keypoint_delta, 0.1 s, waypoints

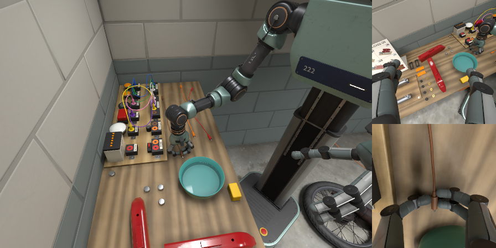R -8 711 565, 8 100 -3, 94 -7 35, 8, tips 0 -13 129, 12 12 130, -12 13 131. L 239 308 191, -79 61 8, 26 22 94, 126, tips 0 75 145, 12 -74 147, -12 -74 147. Base. Camera 710, 2 67 74, 100 -2 0

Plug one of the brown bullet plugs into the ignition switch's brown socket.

R502501500505500503496500500t500499500i500496500m500499500 L499500500 B500500500
